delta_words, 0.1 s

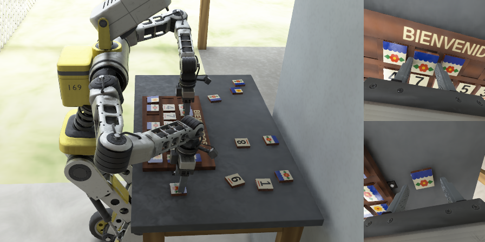R 28 872 975, -12 99 -1, 12 0 -99, 70. L 52 870 1401, 1 100 0, 8 0 -100, 50. Base. Camera 1740, 2 55 84, 100 -4 0

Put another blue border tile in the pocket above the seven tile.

R right 4 down 11 away 1 cw 1 open 1 L down 6 close 9 B500500500
